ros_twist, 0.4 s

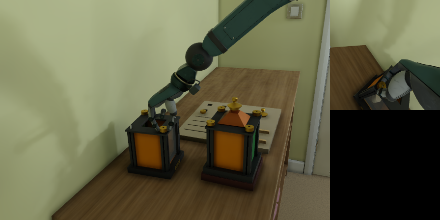R 632 -348 954, -2 -1 -100, 86 -51 -1, 8, tips 14 31 125, 16 63 125, 6 45 70. Base. Camera 910 433 1353, -32 -87 -38, -93 37 -6

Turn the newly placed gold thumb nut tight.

twist: {linear: {x: 0.000, y: 0.000, z: 0.000}, angular: {x: 0.00, y: 0.00, z: 0.00}}
gripper: {position: 0.015}
thumb: {thumb_x: -0.021, thumb_y: -0.033, thumb_z: 0.006}
index: {index_x: 0.010, index_y: 0.031, index_z: 0.007}
middle: {middle_x: 0.000, middle_y: 0.000, middle_z: 0.000}
cmd_vel: {linear: {x: 0.000, y: 0.000}, angular: {z: 0.000}}
